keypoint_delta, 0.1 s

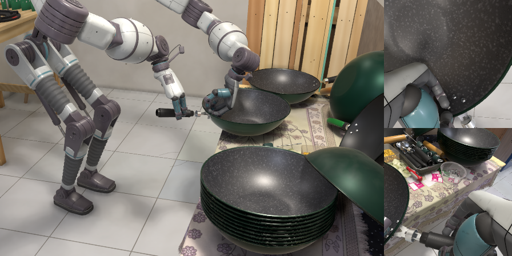R -36 672 1443, 17 95 25, 31 19 -93, 22, tips 22 37 153, 30 77 154, 6 81 155. L 67 698 1513, -88 40 -25, -32 -90 -30, 0, tips 24 -44 133, 27 -73 135, 9 -54 93. Base. Camera 1347, 1 46 89, 100 -2 0

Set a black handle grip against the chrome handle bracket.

R502500501505503485496497513t502523492i499485495m500491497 L500500500498496498501505501t500500500i499499501m500499500 B500500500
